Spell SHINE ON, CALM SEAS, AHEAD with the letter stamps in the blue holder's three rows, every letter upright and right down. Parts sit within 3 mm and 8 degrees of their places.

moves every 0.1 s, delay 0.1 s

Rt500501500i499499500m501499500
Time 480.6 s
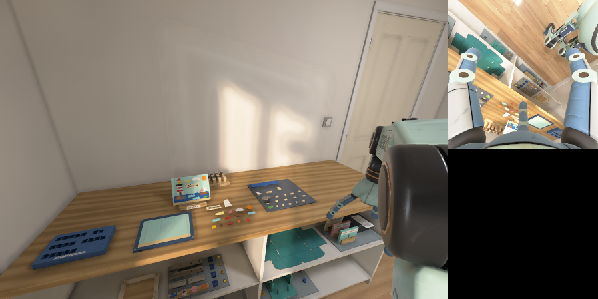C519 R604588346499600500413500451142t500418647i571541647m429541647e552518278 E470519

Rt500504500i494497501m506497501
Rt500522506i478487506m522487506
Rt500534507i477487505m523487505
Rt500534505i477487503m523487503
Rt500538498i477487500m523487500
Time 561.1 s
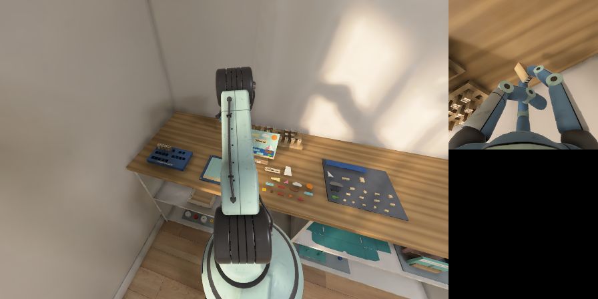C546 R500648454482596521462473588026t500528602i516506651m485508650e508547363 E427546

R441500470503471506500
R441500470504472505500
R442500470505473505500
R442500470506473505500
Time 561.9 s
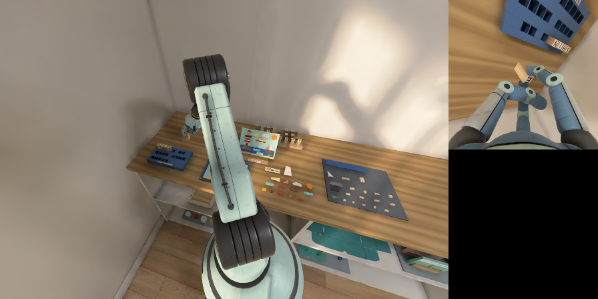C546 R451648429457590511417456534026t500528602i516506651m485508650e492540355 E427546

R463500481504486503500
R475500488503490502500
R485500493501494502500
R493500496
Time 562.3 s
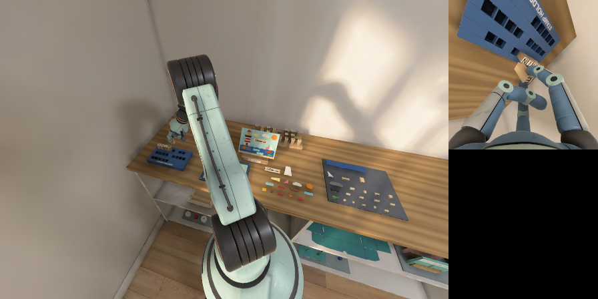C546 R434648420452587507413451512026t500528602i516506651m485508650e485540352 E427546

hold
R500499500500500500500
hold
R500500501
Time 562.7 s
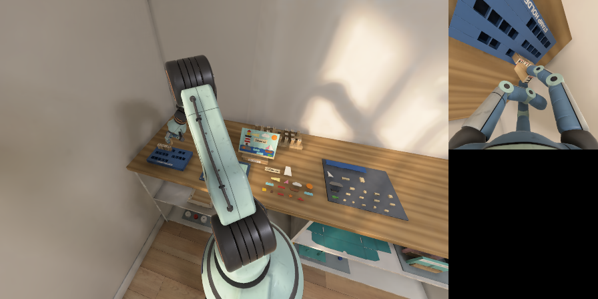C546 R432648419451587505414450510026t500528602i516506651m485508650e484540352 E427546

R500504501499502500500
R501507501498504500500
R501512501497507500500
R501516500497508501500
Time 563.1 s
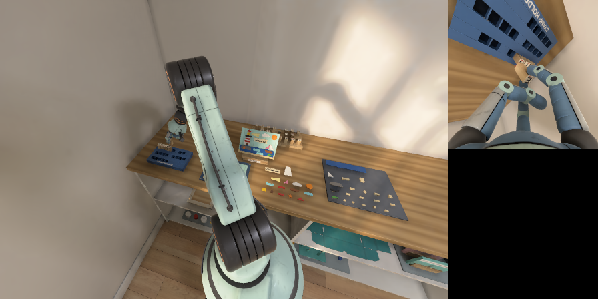C546 R432650420451587506414451513026t500528602i516506651m485508650e484541353 E427546

R500521500498505501500
R500523500499502500500
R500519500
R500513500
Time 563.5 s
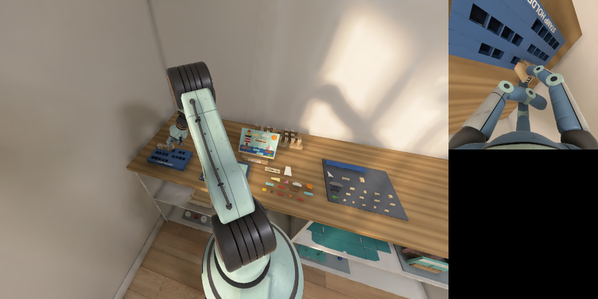C546 R432658420451587506416451521026t500529602i516506651m485508650e483545356 E427546

R500507500
hold
hold
hold
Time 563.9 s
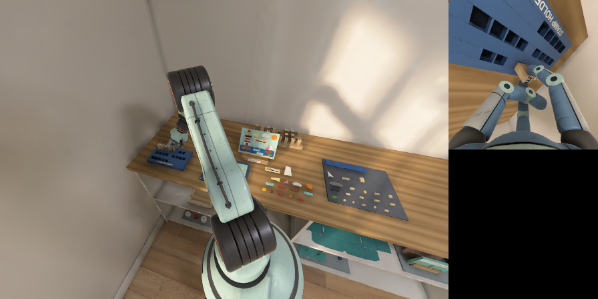C546 R432662420451587507416451521026t500528602i516506651m485508650e482547357 E427546

R500501500
R500504500
R500506500
R500507500
R500506500
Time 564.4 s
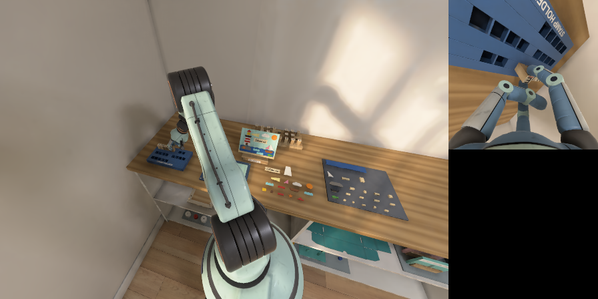C546 R432663420451587507416451521026t500528602i516506651m485508650e482548357 E427546

R500505500
hold
hold
hold
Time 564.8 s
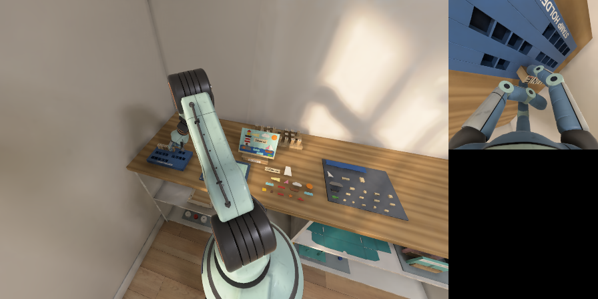C546 R432665420451587507416451521026t500528602i516506651m485508650e482549358 E427546

Ri506503500m494503500
Ri509505500m491505500
Ri509505500
Ri503503499m496502499
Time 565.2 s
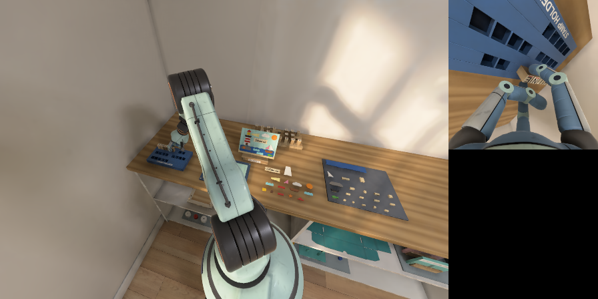C546 R432665420451587507416451521034t500528602i522509650m480511650e482549358 E427546

Ri499501498m500500498
Ri497501497
Rm501500498
hold
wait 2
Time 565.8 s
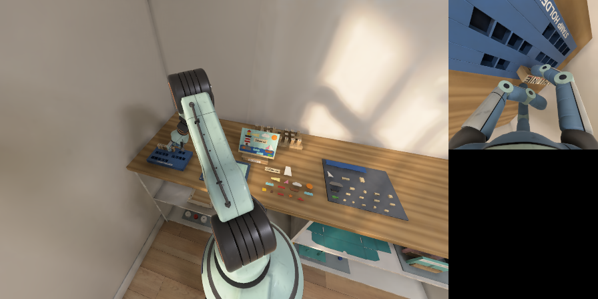C546 R432665420451587507416451521035t500528602i521512647m479512647e482549358 E427546

Ri500500499
hold
R500499500
R500495500
R501489500
R503478500500502500500
R508469502500505500500
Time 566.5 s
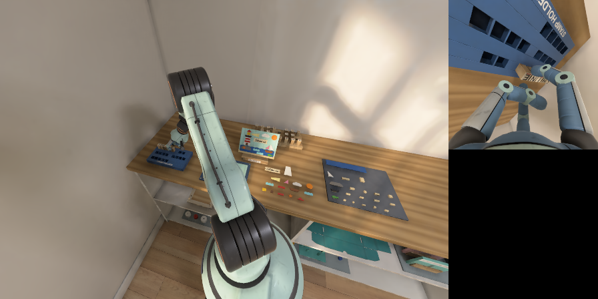C546 R432663420451587507416451521035t500528602i521512646m479512647e482548357 E427546

R522467505498509499500
R536470508496513498500
R549475511495518497500
R556479512493521496500
